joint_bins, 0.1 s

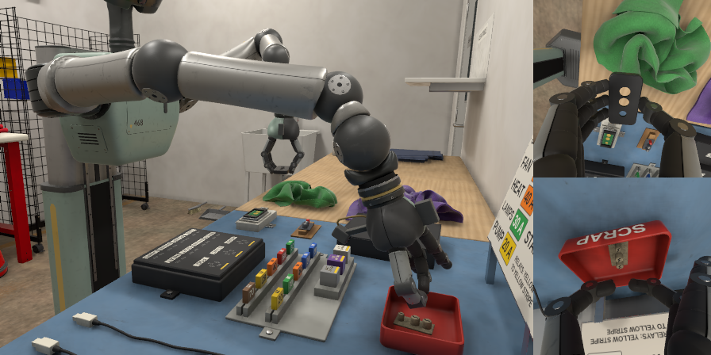R joints 99 20 -125 35 -52 20 36, 828 -347 50, 42 -3 -90, 15 99 4, 16, tips 0 -18 129, 23 98 133, 0 16 131, -23 96 134. L joints 129 39 -120 122 -71 24 -3, 444 192 117, -4 0 -100, 99 14 -4, 36, tips 0 29 145, 23 -24 146, 0 -24 146, -23 -24 146. Torso joints 675. Base. Camera 793 -901 324, -33 92 -20, 94 34 1

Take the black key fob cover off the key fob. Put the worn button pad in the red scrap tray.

132 128 128 128 124 129 127 32 128 128 128 128 128 128 128 128 128 128 128 128 128 128 128 128 128 128 128 42 128 128 128 128 128 128 128 128 128 128 128 128 128 128 128 128
